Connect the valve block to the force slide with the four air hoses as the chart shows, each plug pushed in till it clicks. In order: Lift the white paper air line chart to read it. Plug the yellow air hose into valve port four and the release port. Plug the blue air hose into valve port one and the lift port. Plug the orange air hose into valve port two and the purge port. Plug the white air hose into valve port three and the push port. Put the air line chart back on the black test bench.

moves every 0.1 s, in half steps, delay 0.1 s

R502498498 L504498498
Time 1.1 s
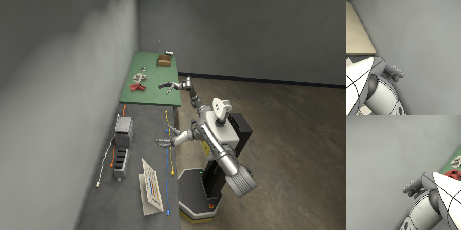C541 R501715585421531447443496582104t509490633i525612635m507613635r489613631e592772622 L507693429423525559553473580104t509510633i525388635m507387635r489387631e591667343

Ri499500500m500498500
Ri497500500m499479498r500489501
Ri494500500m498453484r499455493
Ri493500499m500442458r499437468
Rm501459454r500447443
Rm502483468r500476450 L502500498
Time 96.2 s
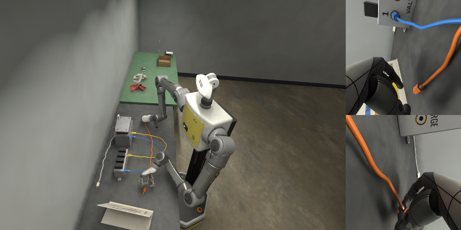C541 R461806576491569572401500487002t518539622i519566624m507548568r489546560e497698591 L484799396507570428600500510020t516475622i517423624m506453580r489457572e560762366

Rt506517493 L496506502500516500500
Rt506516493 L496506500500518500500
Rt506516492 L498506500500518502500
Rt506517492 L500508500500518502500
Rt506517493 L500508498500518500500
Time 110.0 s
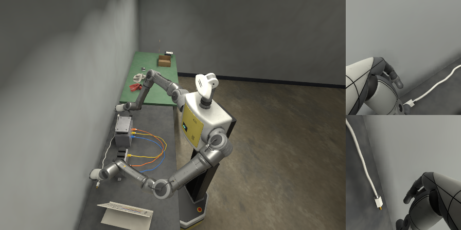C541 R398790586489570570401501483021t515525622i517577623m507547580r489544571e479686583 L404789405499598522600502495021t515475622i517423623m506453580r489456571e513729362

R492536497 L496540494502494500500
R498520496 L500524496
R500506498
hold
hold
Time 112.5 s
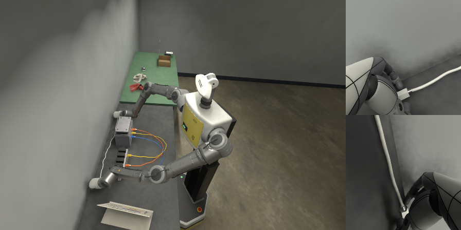C541 R391810587493569572401500490015t516529622i518573623m507547579r489543571e475707574 L398811403499597526600500505016t516472621i518426623m507453580r489456572e506729383

Rt500501501i500498501 L506496500t500498501i500501501
Rt501505500i500496501 Lt501495500i500504500
Li500505500
Rt501506500i501495500 Lt501495500i501505500
Rt501505500i501494500 Lt501495500i501504500
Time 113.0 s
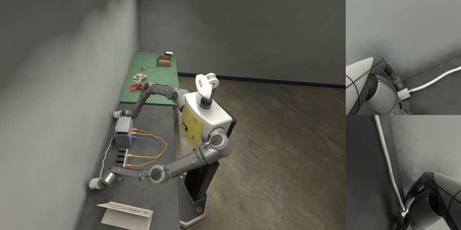C541 R391810587492569572401500490011t517532622i518572624m507547580r489543571e475707574 L398811403499597526600500505011t517468622i518429623m507453580r489456572e506729383

Rt501505500 Li501504500
Rt501505500i501494500 Lt501495500i500504500
Rt500506498i501493497m500500499 Lt501488496i502512495m500500498r500500498
Rt502519492i504480490m500500497r500501498 Lt502476489i504523487m500500496r500500497
Rt504530484i507470480m500500496r500500497 Lt504467482i507531478r500500497
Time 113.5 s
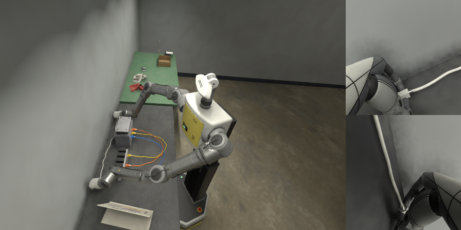C541 R391810587492569572401500490004t517537622i518567623m507547579r489543571e475707574 L398811403499597526600500505004t517463622i519434623m507453578r489456570e506729383

Rt504534482i507469479r500500497 Lt503472486i505526483m500500497r500500497
Rt504534482i506471481m500500497r500500497 Lt502476490i503520490m500500497r500500497
Rt504534482i506471482m500500497r500500497 Lt502481493i502514496m500500497r500500497
Rt504533483m500500497r500500497 Lt501484494i501511497m500500497r500500497
Rt504533483m500500497r500501497 Lt502483493m500500497r500499497
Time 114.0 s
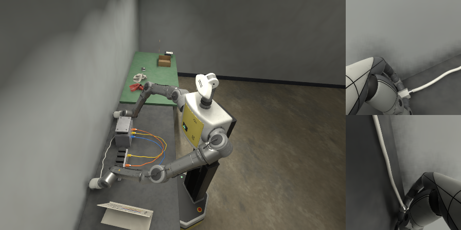C541 R391810587493569572401500490002t518538621i519565622m507547574r489543566e475707574 L398811403499597526600500505003t517463622i519436622m507453574r489456566e506729383

Rt504533482m500500497r500501497 Lt501483493m500500497r500499497
Rt504533482m500500497r500501497 Lt501483493m500500497r500499497
Rt504533482m500500497r500501497 Lt501483493m500500497
Rt504533482m500501497 Lt501483493m500499498r500499498
Rt504533482r500501499 Lt501483493i502513495m500499498
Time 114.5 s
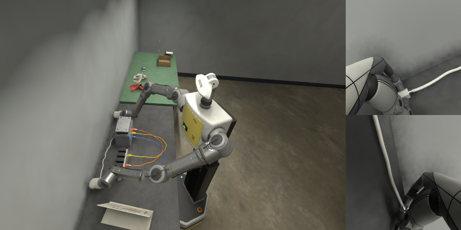C541 R391810587493569572401500490002t518538622i519565622m507547569r489545561e475707574 L398811403499597526600500505003t517463622i519435622m507453569r489455561e506729383

Rt504533482m500501499r500501499 Lt501483493m500498499r500498499
Rt504533482 Lt501483493
R502500498t504533482 L506494500t501483493
R504488498t504533482e494490500 L508484499t501483493
R506472498t504533482 L508470499t501483493
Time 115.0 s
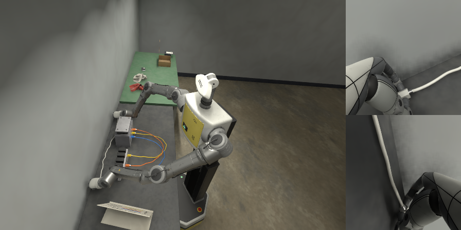C541 R391810587493570572401500490002t518538622i519565622m507548568r489546560e475707574 L398810403499597526600500505004t517463622i519435622m507451568r489453560e506730383

R506448498t504532483i505472483r500501500 L510450499t502482492i503514493
R510432499t503527487i504477488m500501498r500501499 L514434499t502478490i503518491e509494446
R512412499t503522490i503481491r500501498 L514414499t502475488i504521489
R512400499t503521491i503482492r500500499 L514402501t503472486i505523487
R510394499t503524488i503479489 L512394503t504469484i506526485
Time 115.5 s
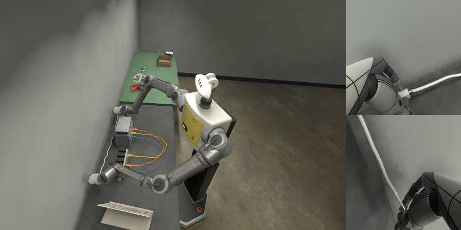C541 R393790586492569571401500489003t518538622i521566623m507549566r489547558e476689581 L400791403498597525600500506003t518463622i519436622m507451568r489453560e511730366

R508390499t504528486i503476486m500500501r500500501 L510392505t504466481i506528482
R508390497t504530484i501473483e511414513 L508390505t504467482e491480485
R508388497t505533481i504470480r500500501 L508390505t504467482e482456471
R512390497t505534480i506471481 L512392505t504467482e478444465
R518390495t505534480 L518390503t504467482e484448469
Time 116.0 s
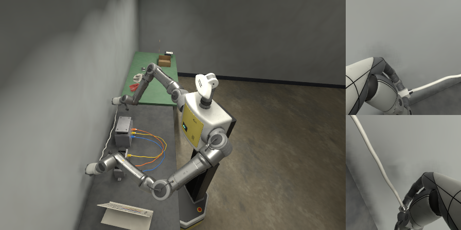C541 R395762586492570571401500489003t518538622i519566622m507549567r489547560e482665585 L402762404498597525600501506003t518462622i519435622m507451568r489453560e510721355

R532394496t505534481 L530394506t504467482
R546400499t505534480 L544400507t504467482
R566414500t505534480i506471482 L564414506500500498500t504467482
R584432503t505534480 L582432505t504467481
R598458504t505534480 L596460504500498498500t504467481
